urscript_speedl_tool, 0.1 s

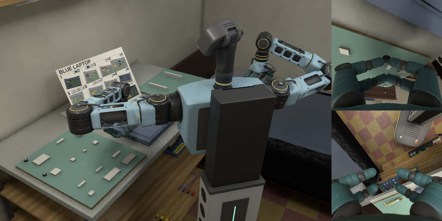R 424 704 1333, 1 100 0, -88 1 -47, 34, tips 19 -25 110, 19 25 109, -19 25 109, -19 -25 110. L -217 864 1141, -9 93 -36, 98 2 -19, 6, tips 19 10 109, 19 -12 109, -19 -6 108, -19 5 108. Base. Camera 1740, 0 53 85, 100 0 0

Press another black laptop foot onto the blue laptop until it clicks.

speedl(in_tool([0.000, 0.000, 0.000, 0.00, 0.00, 0.00]), a=5) # right
rq_move(177) # right
set_thumb([0.000, 0.000, 0.000]) # right
set_index([0.000, 0.000, 0.000]) # right
set_middle([0.000, 0.000, 0.000]) # right
set_ring([0.000, 0.000, 0.000]) # right
speedl(in_tool([0.066, 0.188, -0.018, 0.00, 0.00, 0.00]), a=5) # left
rq_move(255) # left
set_thumb([0.000, 0.000, 0.000]) # left
set_index([0.000, 0.000, 0.000]) # left
set_middle([0.000, 0.000, 0.000]) # left
set_ring([0.000, 0.000, 0.000]) # left
set_base([0.000, 0.000, 0.00])
